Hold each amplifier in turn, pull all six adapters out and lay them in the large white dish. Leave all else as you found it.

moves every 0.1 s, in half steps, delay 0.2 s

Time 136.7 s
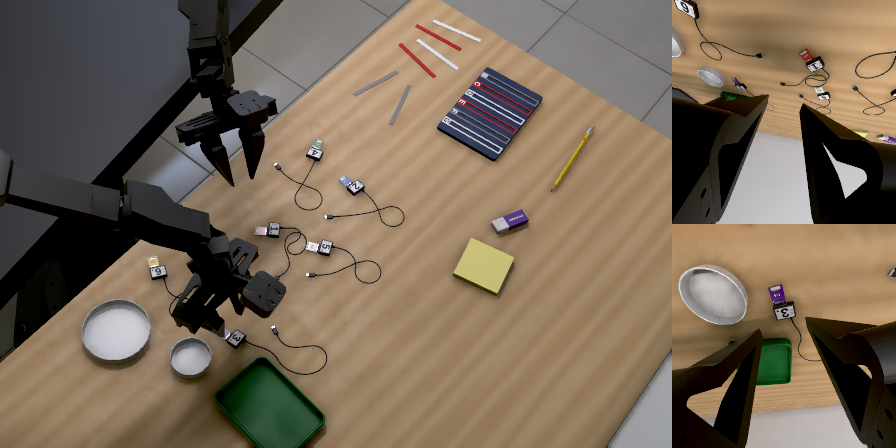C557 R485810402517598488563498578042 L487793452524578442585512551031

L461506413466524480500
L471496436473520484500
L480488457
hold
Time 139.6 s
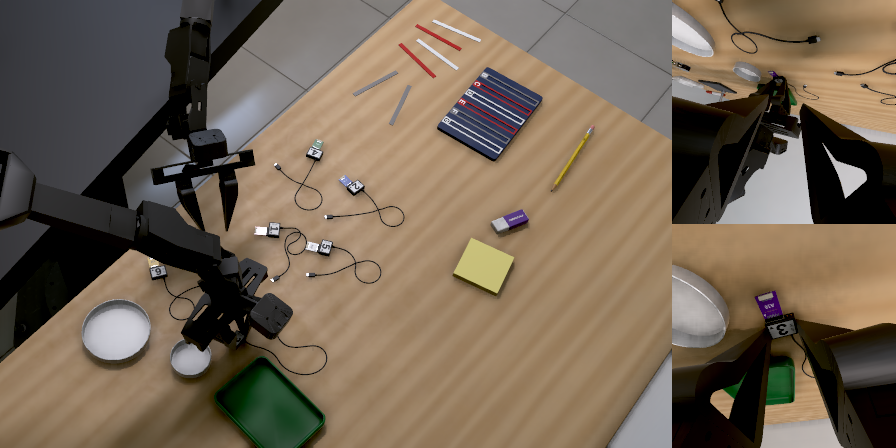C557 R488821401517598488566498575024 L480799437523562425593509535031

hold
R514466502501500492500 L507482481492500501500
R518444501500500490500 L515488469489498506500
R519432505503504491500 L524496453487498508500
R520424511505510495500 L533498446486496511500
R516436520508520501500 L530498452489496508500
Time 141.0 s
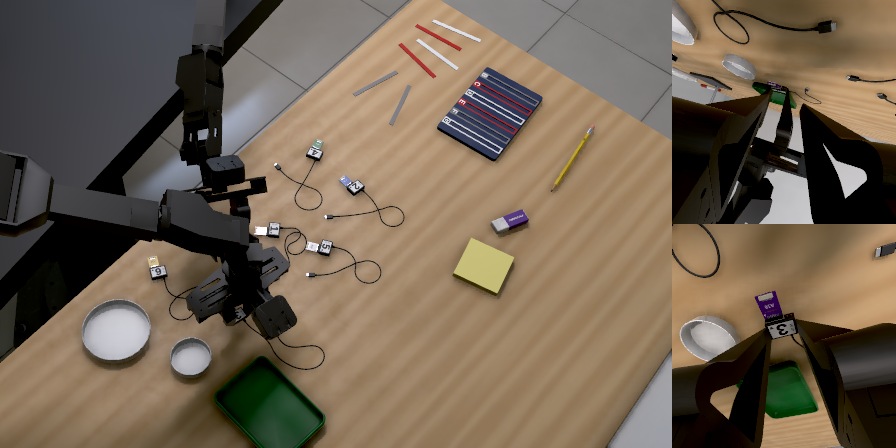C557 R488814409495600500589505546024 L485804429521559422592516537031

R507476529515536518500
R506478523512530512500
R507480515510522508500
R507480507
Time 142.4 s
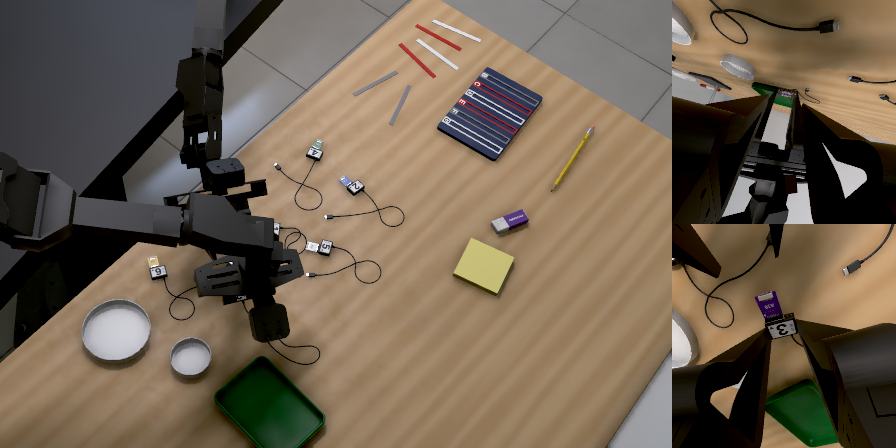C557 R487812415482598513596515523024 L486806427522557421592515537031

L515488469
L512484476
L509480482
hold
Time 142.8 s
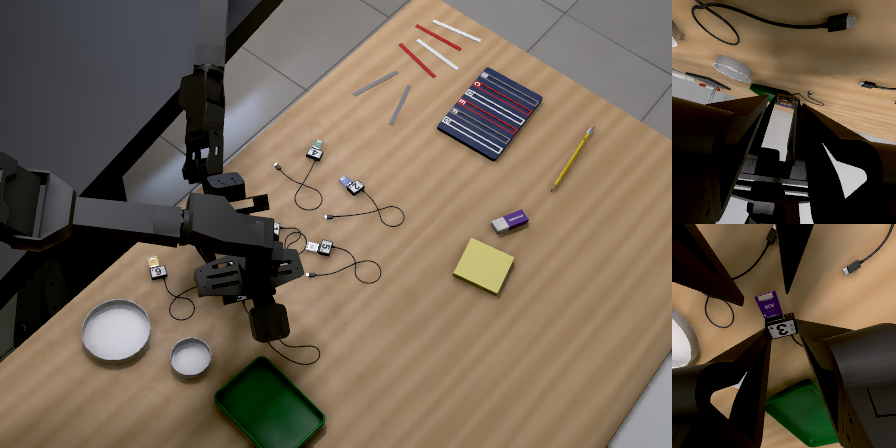C557 R487812415482598513596515523024 L487809423522556420593514535031

hold
hold
hold
L503472491494498499469
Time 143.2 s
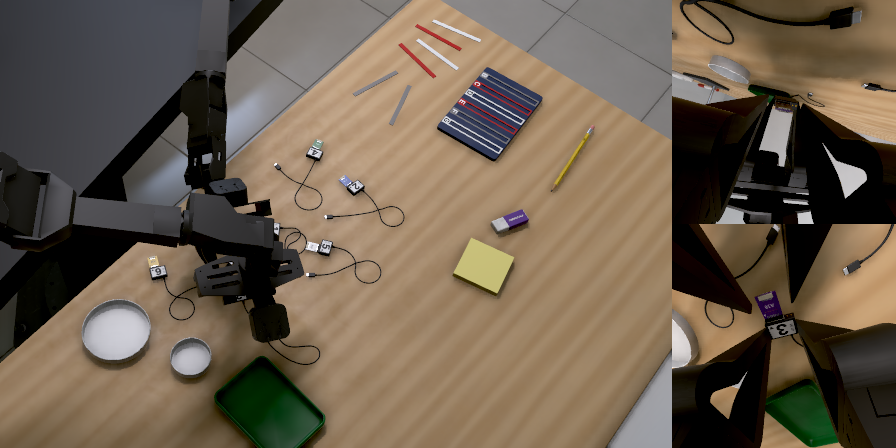C557 R487812415482598513596515523024 L487810422522556420592514536031

hold
hold
hold
hold
hold
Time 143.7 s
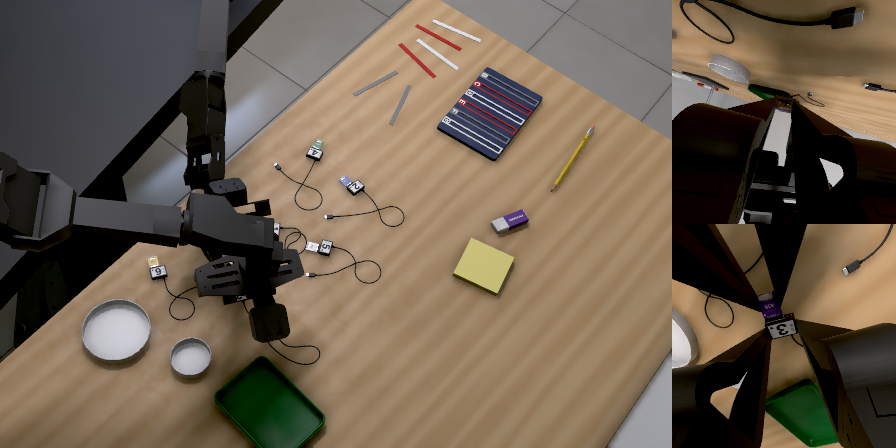C557 R487812415482598513596515523024 L487810422523555420592514536014

R510486488501504496500 L497454492492500499500
R512488478499506496500 L491438493490502500500
R514488465 L485434495
R514488455497508494500 L479430496490504500500
R515486445497510494500 L475428494
R515488434 L470428493
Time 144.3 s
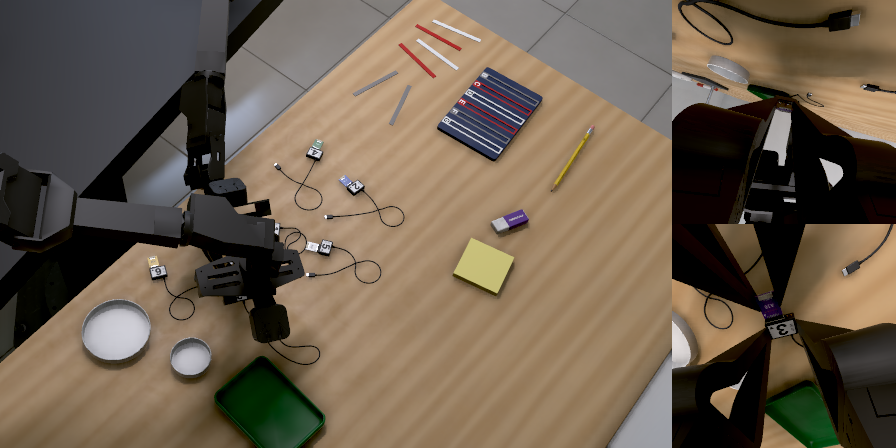C557 R488812416482597513596515523024 L488810423523556420592514536014

R516488428497512494500 L468428493
R515490422 L464428492
R512486441497510494500 L468432491490506500500
R510486476499504494500 L480432491
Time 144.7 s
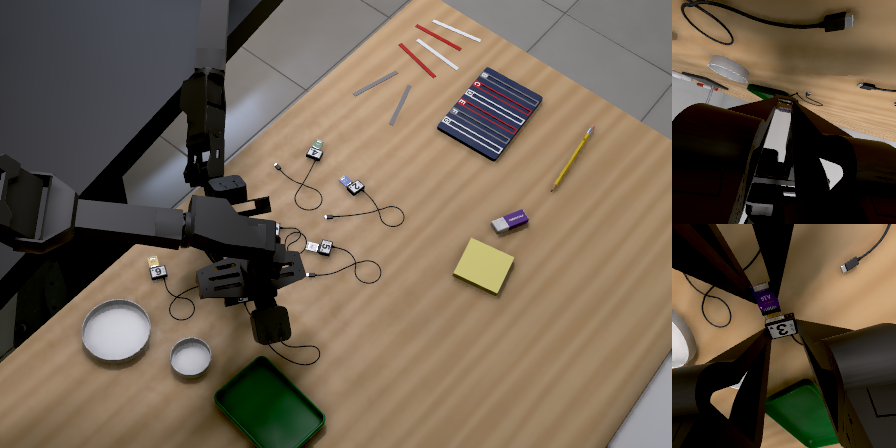C557 R488813408483598513597515518024 L485809424522556420592514536014

R510484496
R510484500499500494500
hold
hold
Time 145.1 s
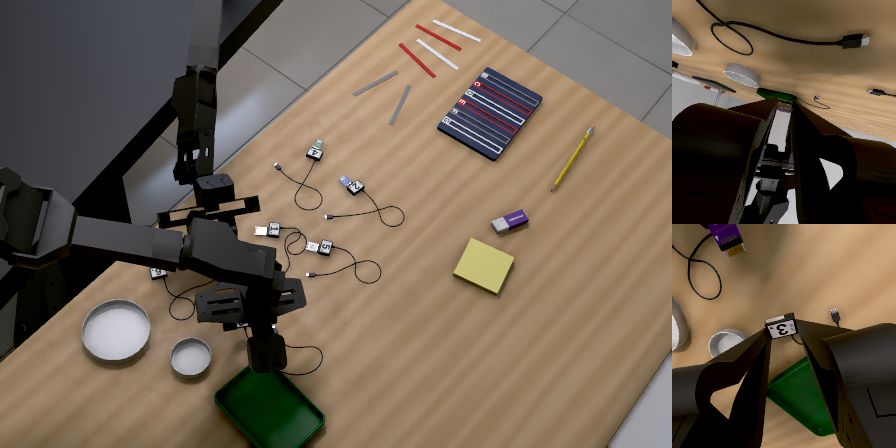C557 R488813405483598513598515516024 L483809424521556420593513534014

R510472500498496490500 L495436495489498498500
R513464502496488487500 L494442503491492495500
R510464500493478481500 L486446515492482491500
R510462500490468477500 L478448526494476487500
R512462500487462474500 L471446529493474485500
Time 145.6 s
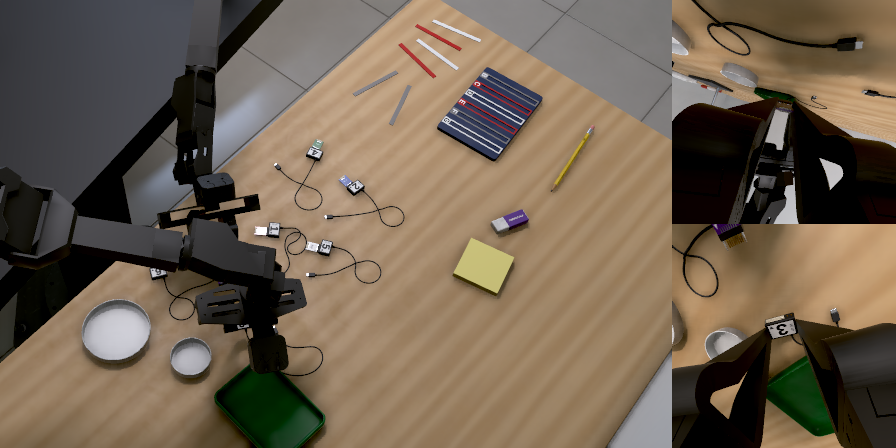C557 R488814404485598510596512523024 L483810426528556422590512541014

R510466498485460472500 L470444526491478483500
R510468496485458470500 L480442514492486487500
R510468496485458470500 L492442503490492492500
R511468494485458470500
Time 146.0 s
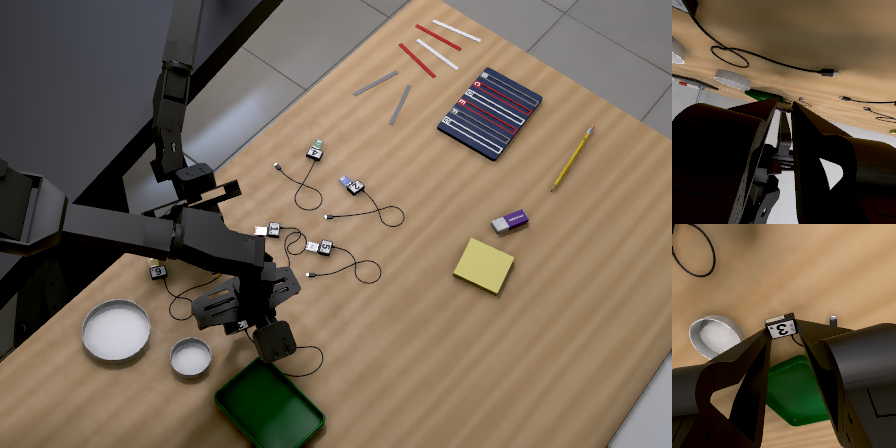C557 R488815404493600502591506541024 L479811431540554426586506551014

R511470494485458472500
R511472494485458472500
R513472496485458472500
R514476498485464474500
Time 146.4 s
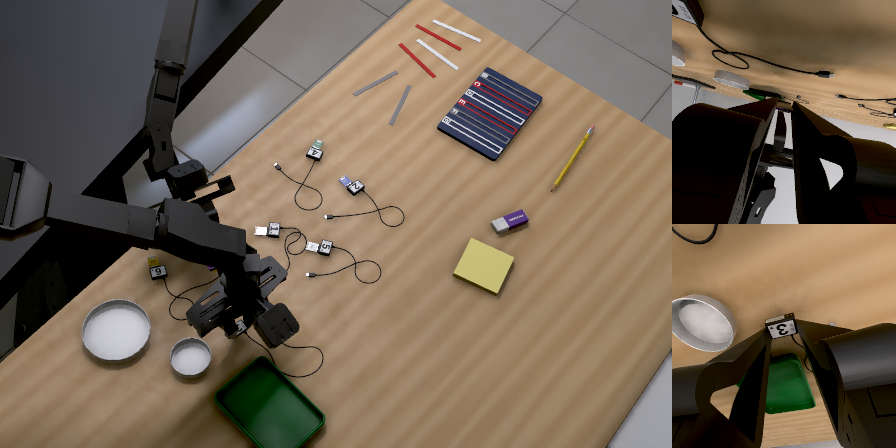C557 R488817403505600493577500564024 L479811432542553427585504552014

R514482500488472478500
R508498501493484485500
R504512499497492492518
R504506499
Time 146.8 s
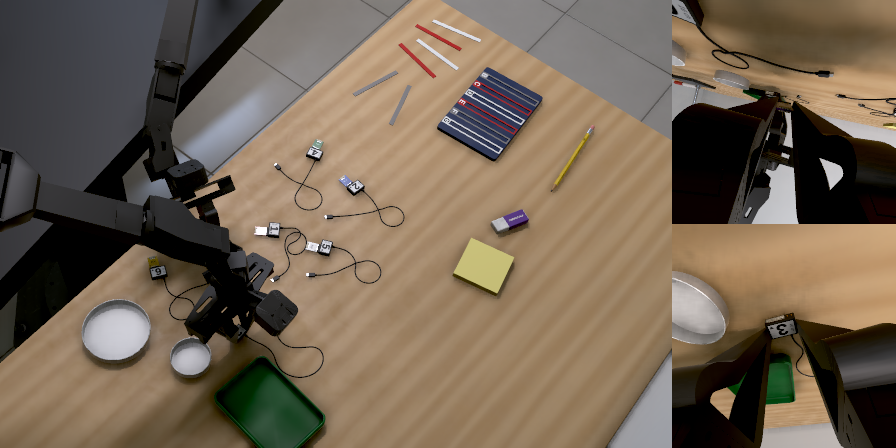C557 R488820402513598489567499574024 L479811432542553427585504552014

R504502499
hold
hold
hold
R502494500
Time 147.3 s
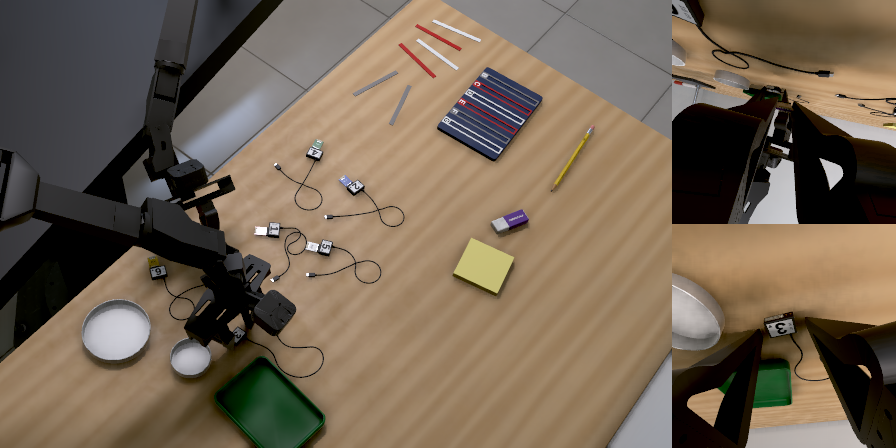C557 R488821402515598489566499575042 L479811432542553427585504552014

R509470503501500496500 L500444490
R513440506501500492489 L500444486
R514416508505502495500 L500446476
R512396510510506498500 L501446461490498502500
R509396517517514505500 L502444451488498502500
R499412520525520514500 L504452451490496502500
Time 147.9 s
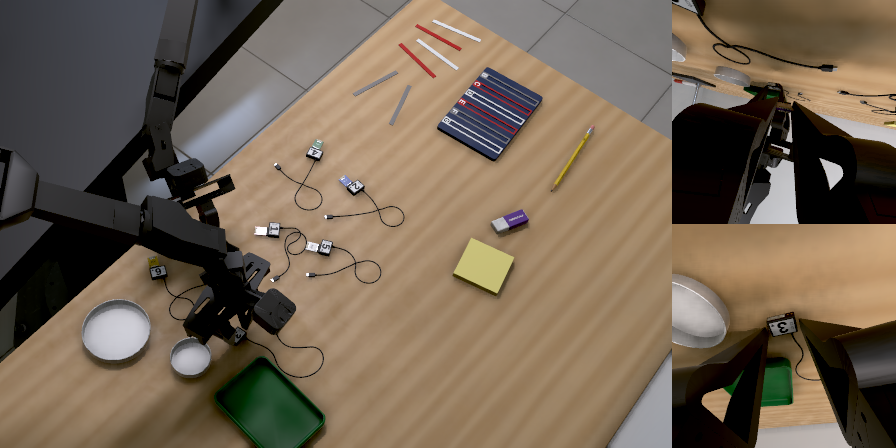C557 R488817403512599490567499574031 L479808430542552426585505552014

R494428525528524520500 L505452461490496502500
R490438526531526525500
R489448528531526527500 L505466485492498501500
R488448526531526529500
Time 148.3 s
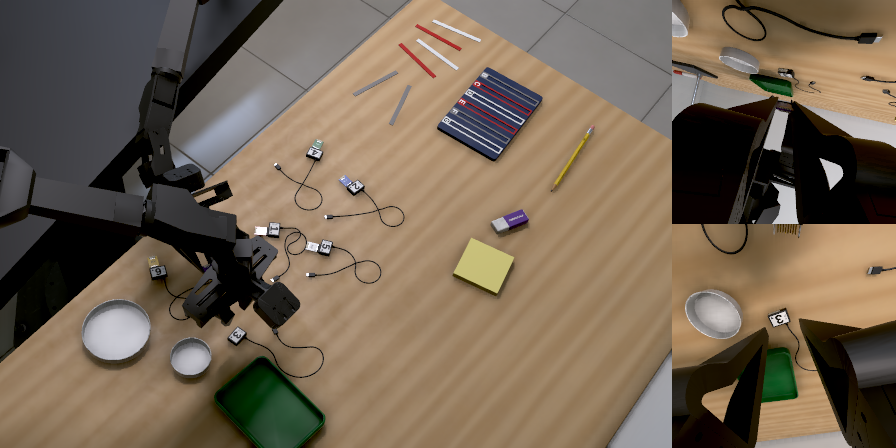C557 R486807407500600503575498566031 L478805424543551425585506553014

R490444526531524527500
R492444526531524527500 L505474493
R492446526531524525500
R490452526531524525500
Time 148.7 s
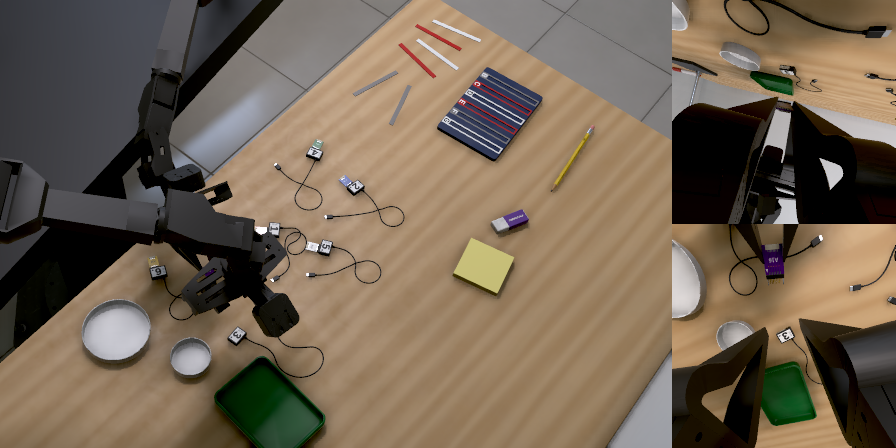C557 R483801412484596521584502554031 L479804424543550425585507553014

R488466524526520522500
R488478522522516519500
R493482517514508508500
R500480514508504499500
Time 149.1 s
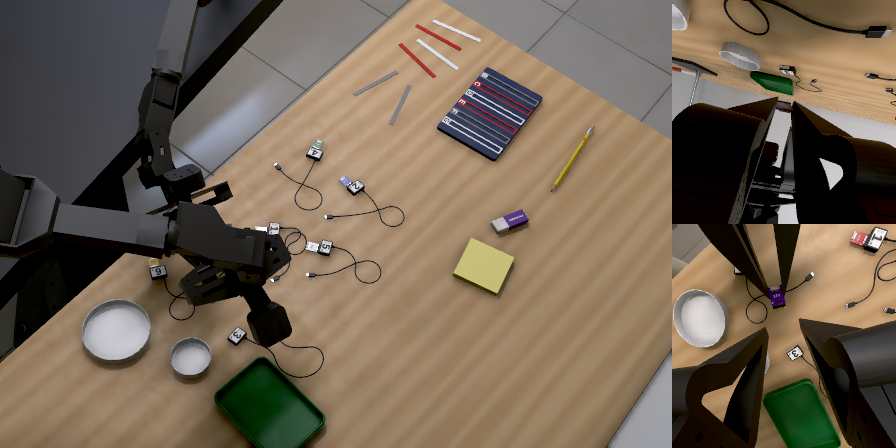C557 R481797416474589537589508544031 L479804424543550425585507553014

R505480507
hold
hold
hold
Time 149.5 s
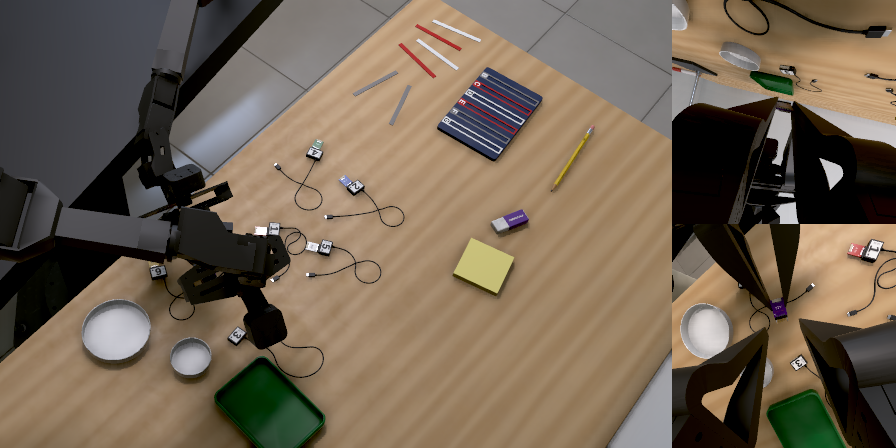C557 R480797417473587540590508543031 L479804424543550425585507553014

hold
R503478504499500494500
R501478504499500492500
R498488511
R495496515496498490500
R493496519
R495494519498498490500
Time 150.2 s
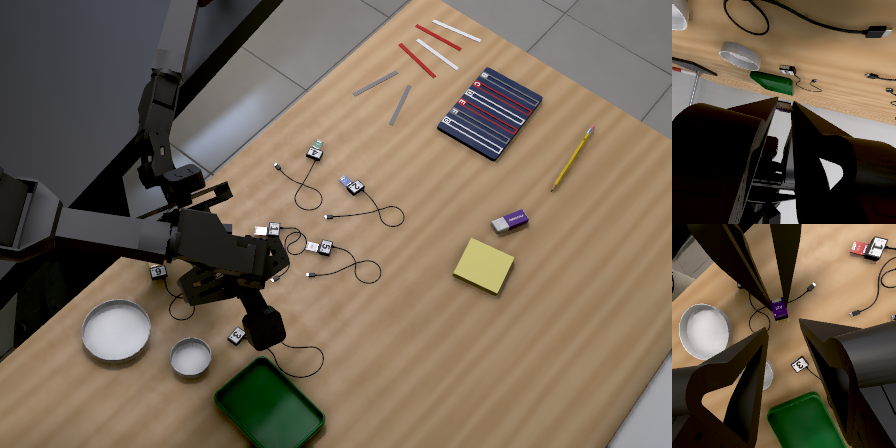C557 R479800418472587540590509542031 L479804424543550425585507553014

R497488517
R502480510
R505472507
R507466505500500490469
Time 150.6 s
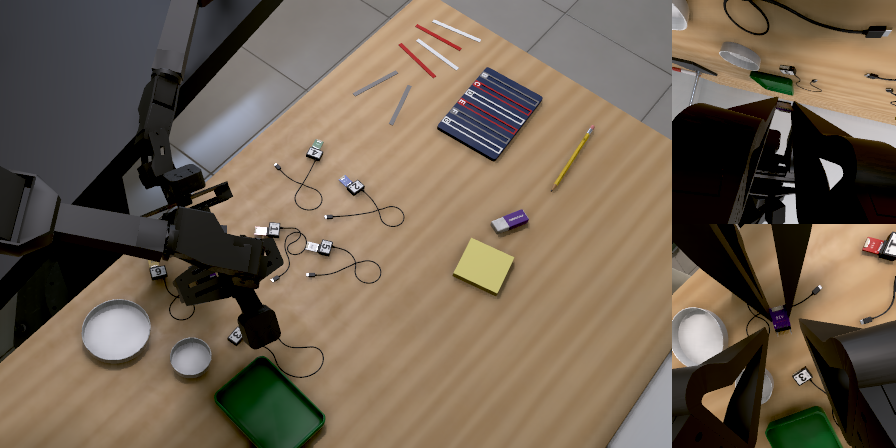C557 R477805420472588539590509543031 L479804424543550425585507553014

hold
R507464505
hold
hold
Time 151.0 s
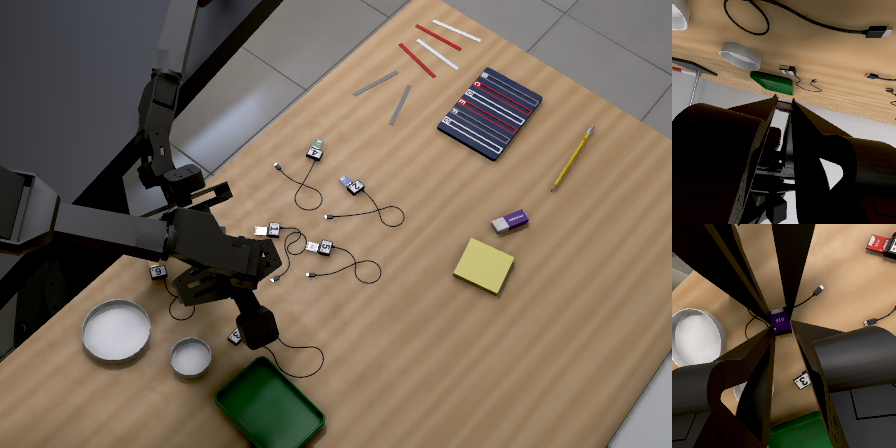C557 R477805420472588539590509543014 L479804424543550425585507553014

hold
L505474493494500501517
hold
hold
hold
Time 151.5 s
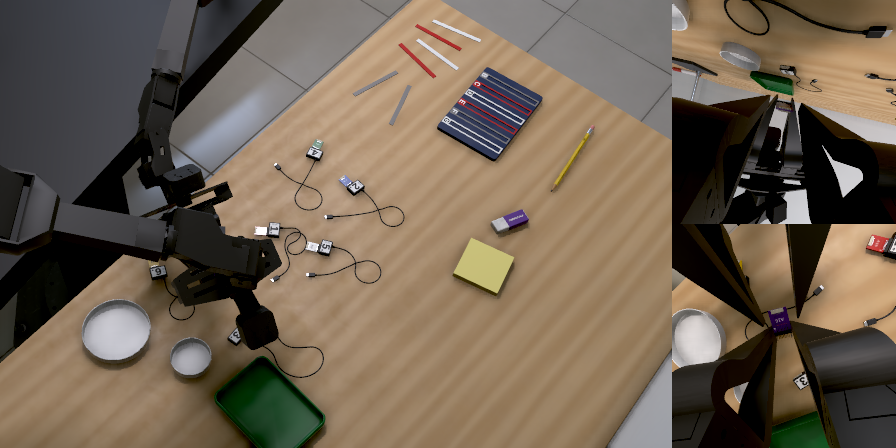C557 R477805420473588539590509543014 L479804424543550425585507553031

L499462496
L492442501492502499500
R504464501 L480428512492504501511
R500464498498496490500 L467414520494506503500
R482464491493492485500 L449402521499512504500
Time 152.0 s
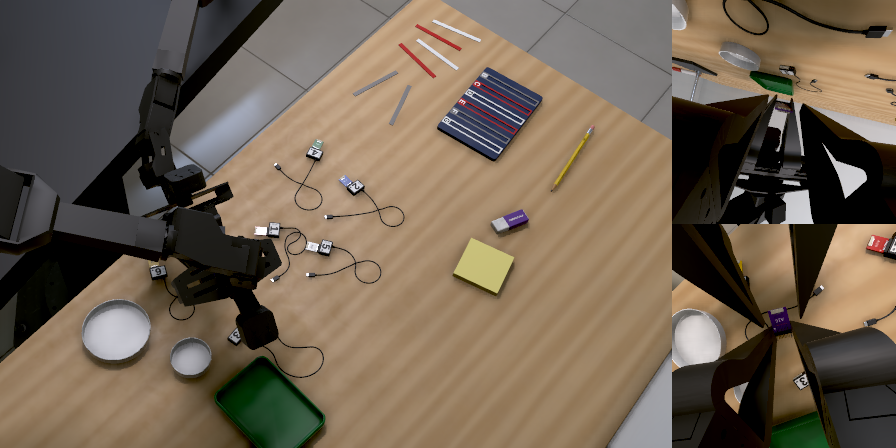C557 R477805420473588539590509543014 L479806424543551426585506553031

R460464479486484480500 L434410516507518507500
R436464469481478473500 L423426513516524511500
R416468460476472470500 L419442512521526515500
R405476454474470468500 L419460510523526518500
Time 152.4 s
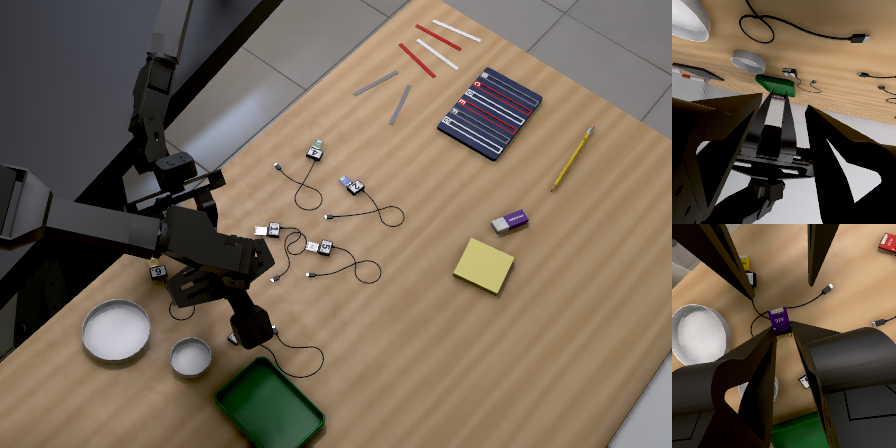C557 R471805417474591532587507549014 L471802429536559427589503546042

R400486450472468468500 L420486508525526518500
R398496451470468469500 L432504506523522516500
R398504451470468469500 L450522503519516513500
R405510454472468470500 L469520499512510508500
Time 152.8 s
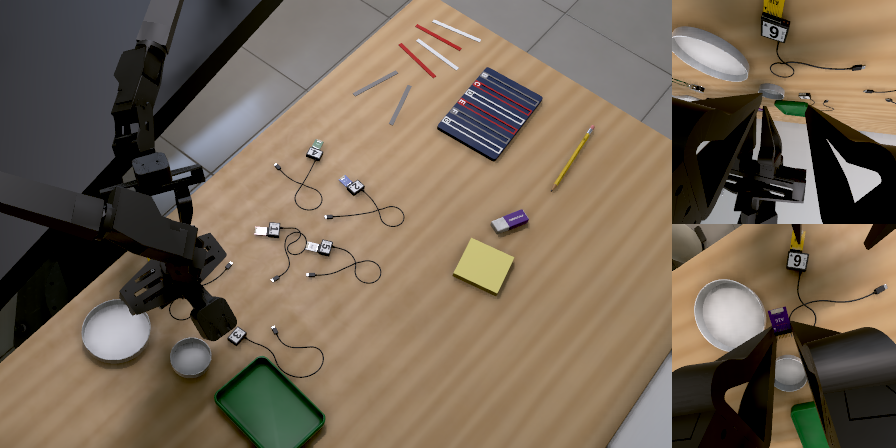C557 R457805411482597518579504561014 L460802431522571433594502534042

R417514458477472474500 L484500493503504506500
R440516468482478481500
R464512478
R484506489
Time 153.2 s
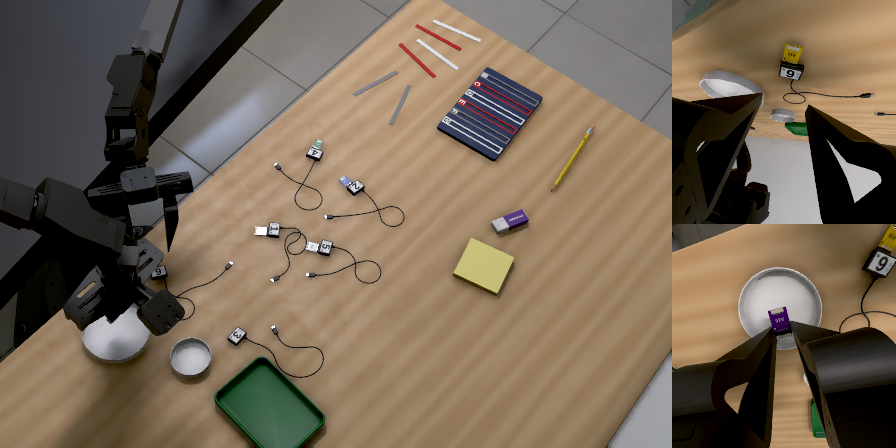C557 R441809404493600502569504573014 L456809433516578439596503529042

hold
R503490495
hold
hold
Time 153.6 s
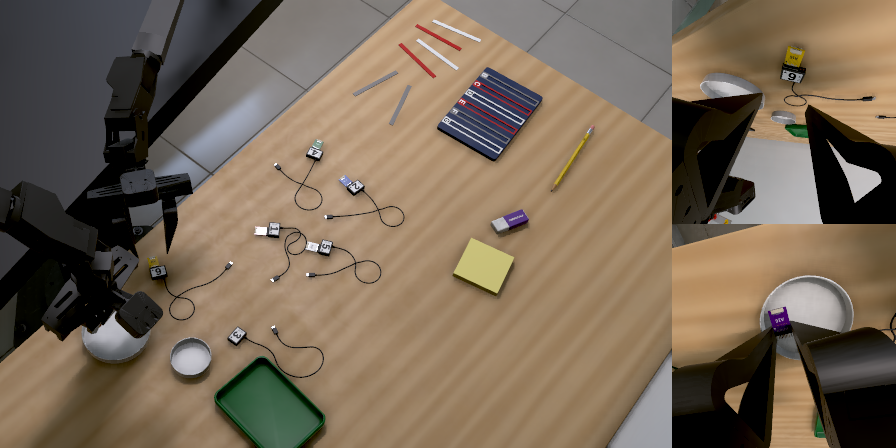C557 R437812402495600498566505575014 L455809432515578439596503529042

hold
R504496499499500496500 L502482489494500501500
R502508500502500498500 L505488485492500501500
R502520502506500497500 L509502480
R503532504508502497500 L512514478
R505534503508502497500 L512520478492500501500
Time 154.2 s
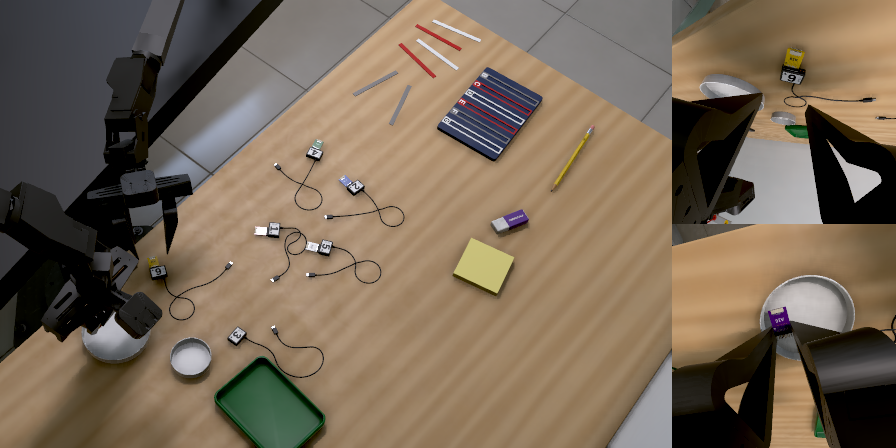C557 R437813402495600499565504576014 L456811432515578439596504529042

R504530501506502497500 L510518478
R504520501 L507506481
L505496481
R502504500502502498500
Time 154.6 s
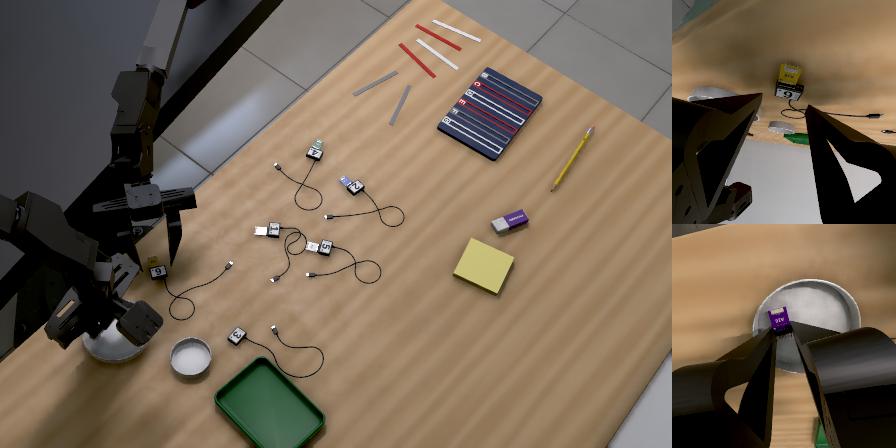C557 R437818403496600502566501575014 L457817430515578439596504529042

hold
hold
hold
hold
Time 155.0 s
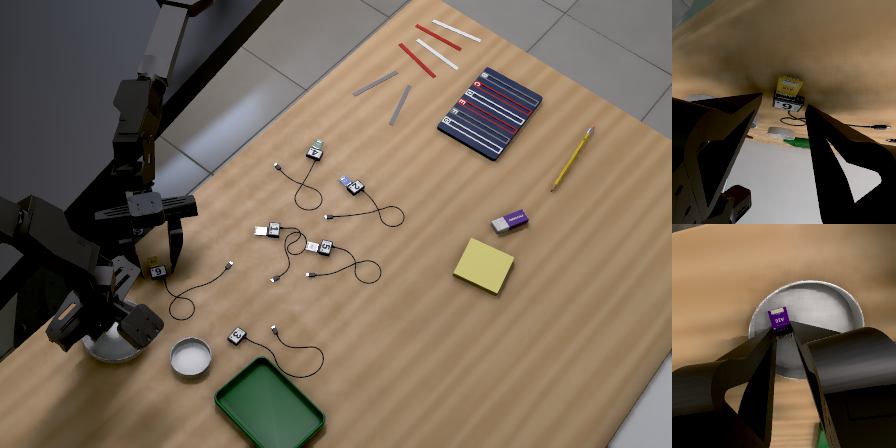C557 R437819403497600503566500575014 L457819429515577438596504528042

R502498498500500498510 L505474491494500501460
R502498498500500498508 L505474491494500501460
L505474491494500501460
hold
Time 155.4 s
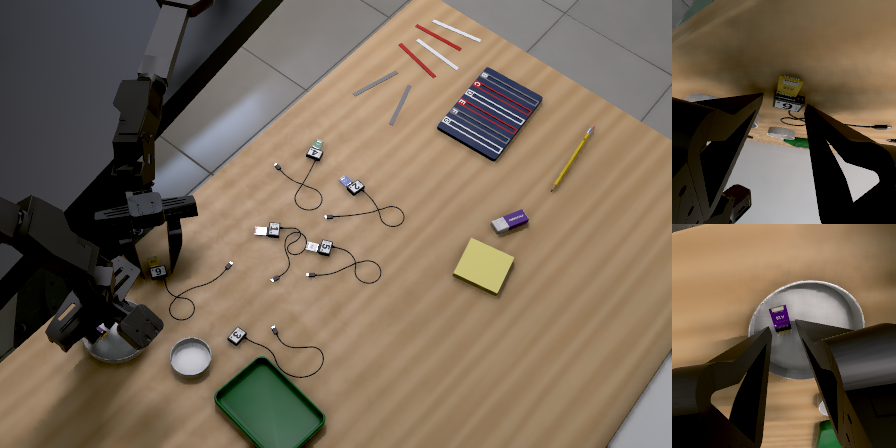C557 R437819403497600503566500575022 L457819429515577438596505528024

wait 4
R512480498501500496500 L504446489492500501500
R518462499501500492500 L504420485488500502500
R520442501 L504406485487498506500
R522426500 L504396485488496512500
R518430501 L504396487490490524500
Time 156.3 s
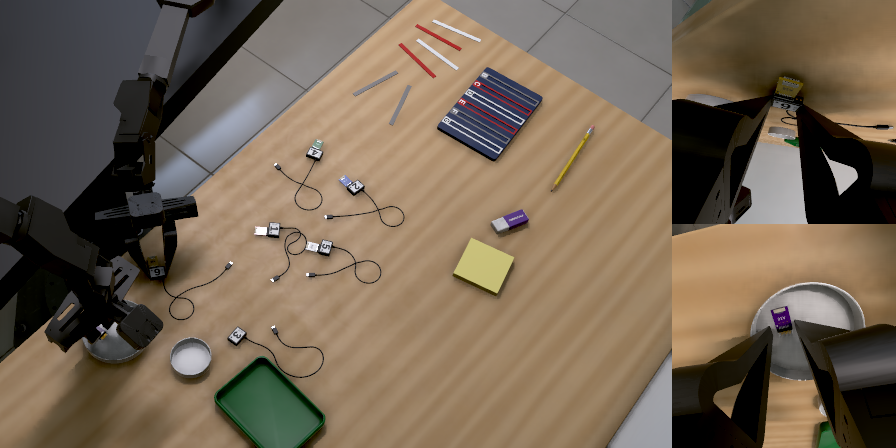C557 R437818403497600503566500575022 L457818429514577438596505528024

R514442500501500492509 L506408489492486534500
R514458500 L508412486493482542500
R514468500 L509414484492480546500
R514476500499500492500 L510420488494480548500
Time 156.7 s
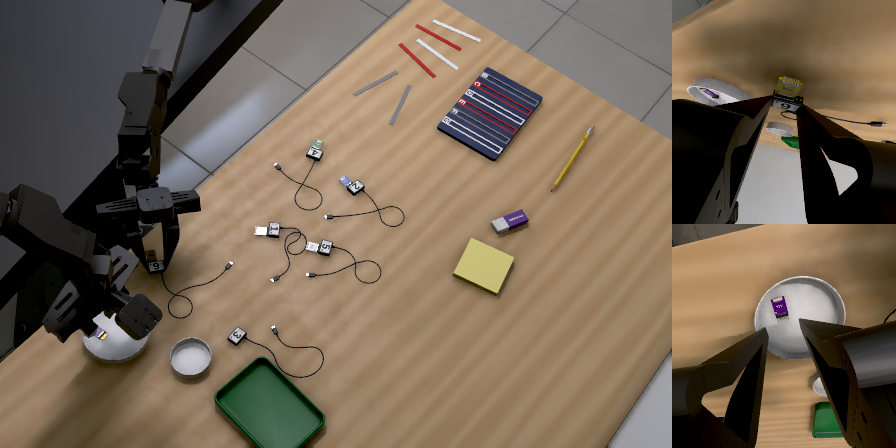C557 R438811403497600503566499575031 L457815430507580440592518534024

R512478500497500492500 L508428490494480550500
R507476505492496489500 L507428493496480549500
R502472514485492486500 L507428495496480549500
R498466525475484482500 L507430495496480547500
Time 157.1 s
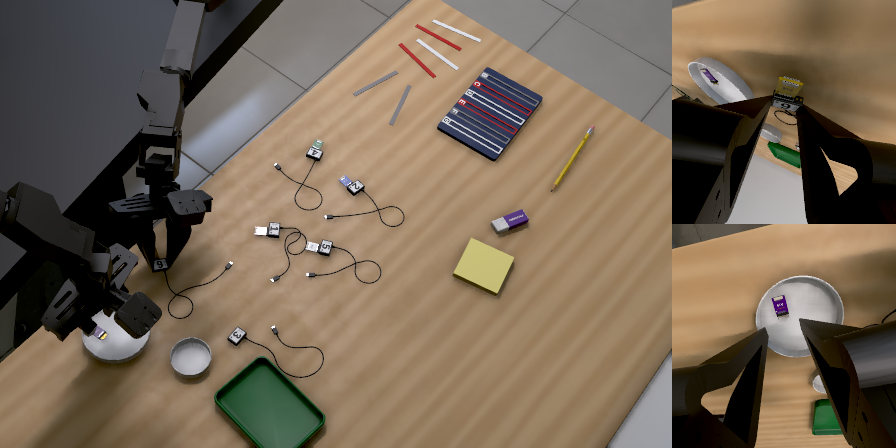C557 R438810403498600502566500575031 L458814430493582443581539545024

R496462533468480479500 L507428493496480547500
R499458539461476476500 L507424491494478548500
R499456541459476477500 L506424489492478548500
R503456540457476475500 L506424489492478548500
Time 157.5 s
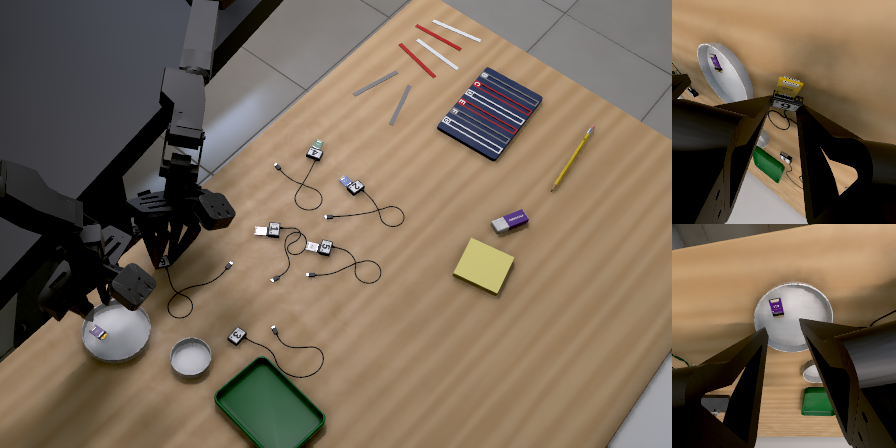C557 R437807407506599487560507579031 L459813431478580445563555555024

R503456540457474475500 L508424488494480546500
R505462542455476477500 L508424488493482542500
R510468543455476477500 L508426488492484536500
R517472550455478477500 L506430489492488526500
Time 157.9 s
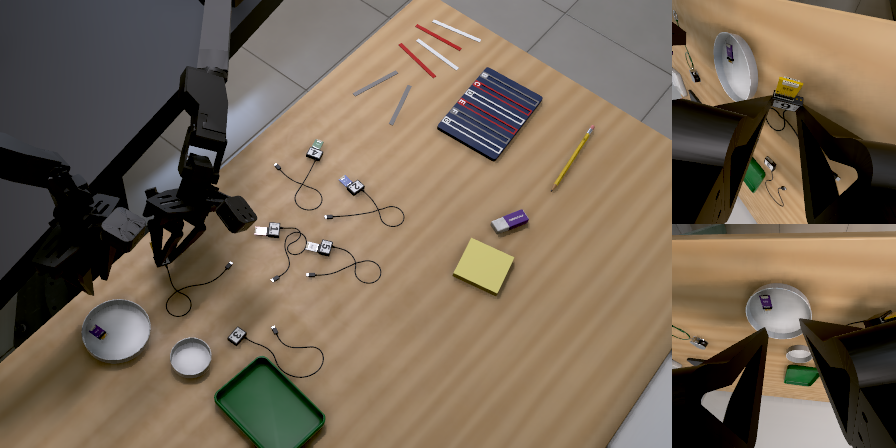C557 R437801415521590463552521583031 L460811431464574443539567563024

R521476553453478478500
R526478558453480478500 L502432487489496508500
R529480562453480476500 L500434490
R533486563453482478500
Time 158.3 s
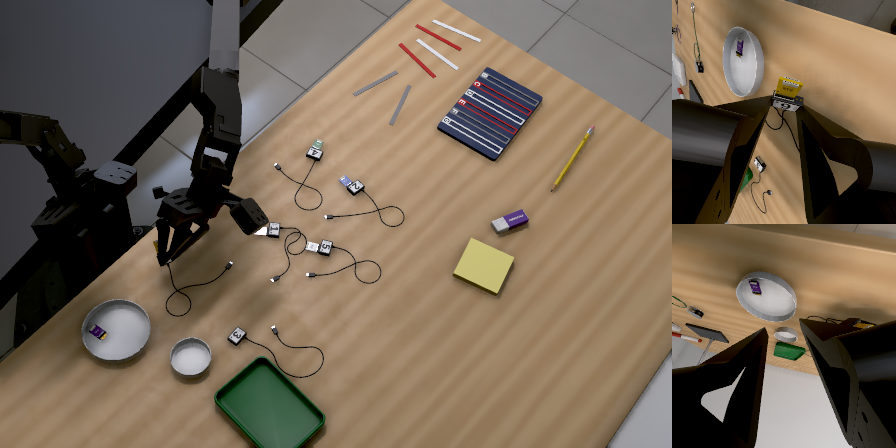C557 R439799423535576445546537581031 L460811431460572442530569565024

R536492567453484478500
R541500570454486480500
R543506570454488480500
R545512559458490483500
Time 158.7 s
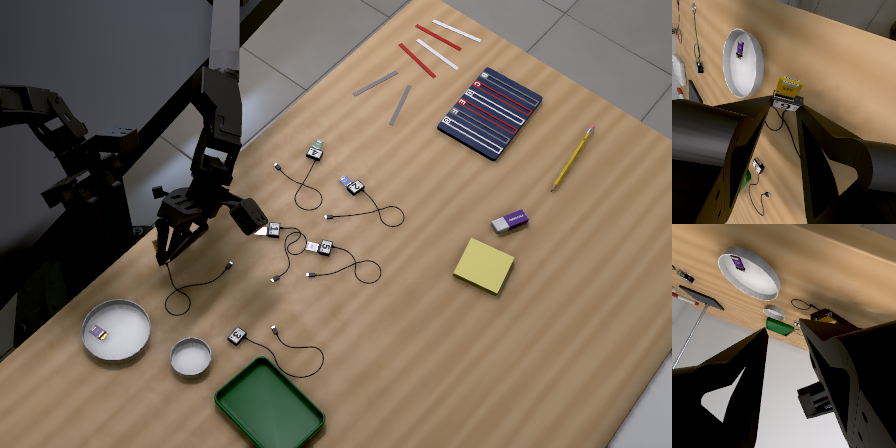C557 R443800432547555431544553573031 L460811431460571443530569566024

R546514545467492485500
R544512521480494489500
R539508503
R528500497
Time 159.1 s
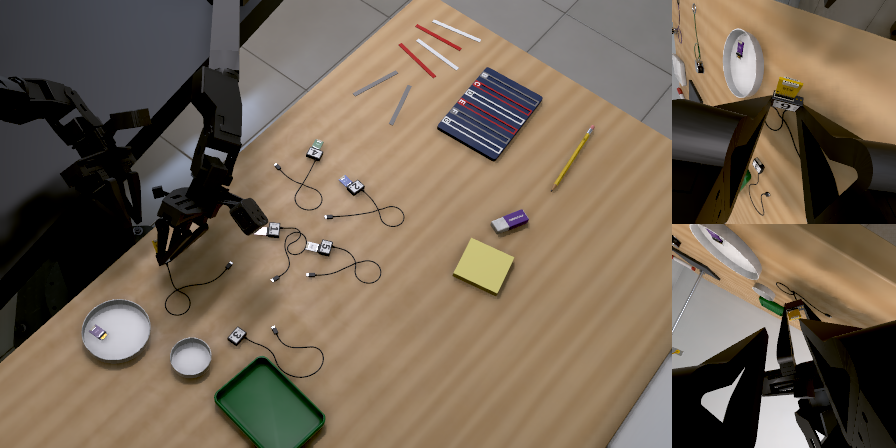C557 R449803438553540425544562564031 L460811431460571443530569566024

hold
R513492502501500496500
hold
hold
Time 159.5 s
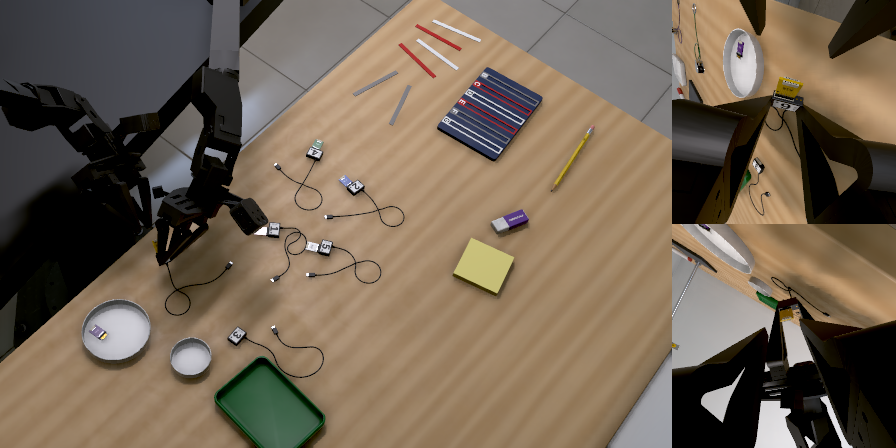C557 R451804437553538424544564563031 L460811431460571443530569566024

R513494502
R518498497
R527504489503502495500
R531508482
R531508478
R527508479502502498500
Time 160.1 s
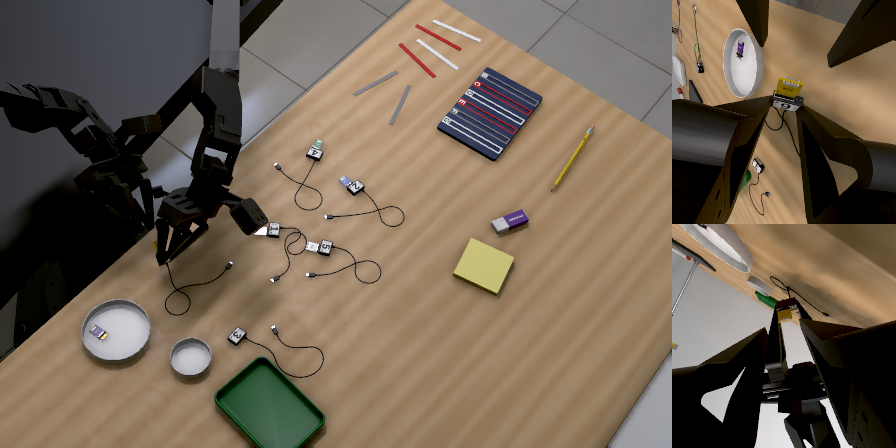C557 R453805436553538424545564563031 L460811431460571443530569566024

R520504484
R515502491
R512498498
hold
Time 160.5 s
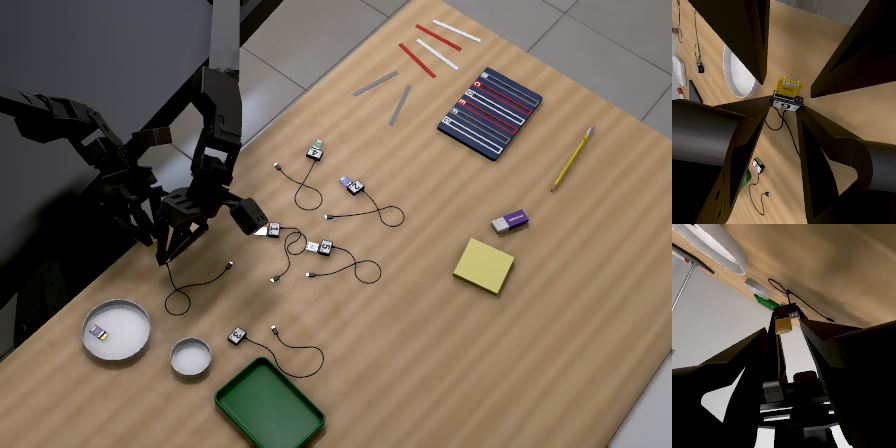C557 R456807432552538424545564562031 L460811431460571443530569566024

hold
R509492503501498496469
hold
hold
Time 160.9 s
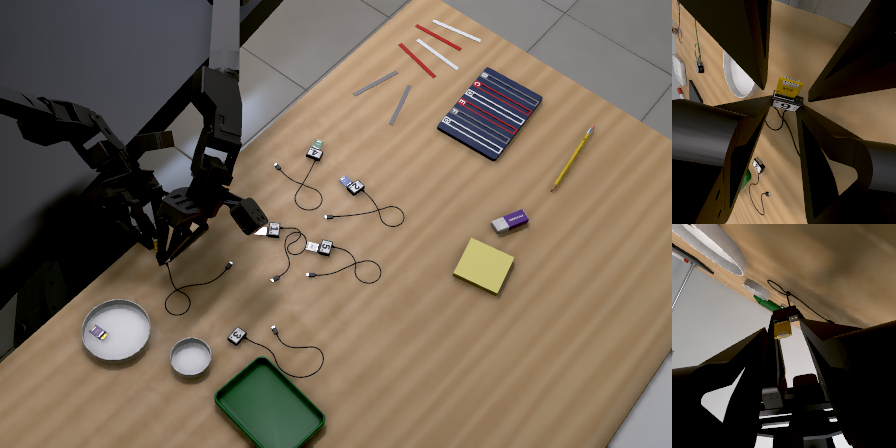C557 R456808432552538424545564563031 L460811431460571443530569566024

R504494501502500498500
R504494501
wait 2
R502486512501498496500 L512454486492498499500
R501478520503496495500 L522472486494496499500
R501472528503496493500 L532478484
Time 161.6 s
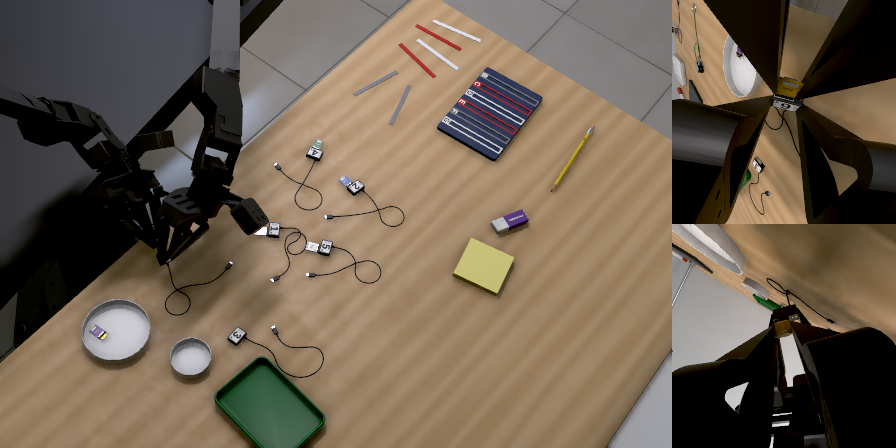C557 R456808432553538424545563563014 L461811431460572443530569566024

R500470535505494493500 L540482483494492499500
R501466542 L550482483
R503462550507490491500 L558484486494490499500
R501462555 L564484485493490497500
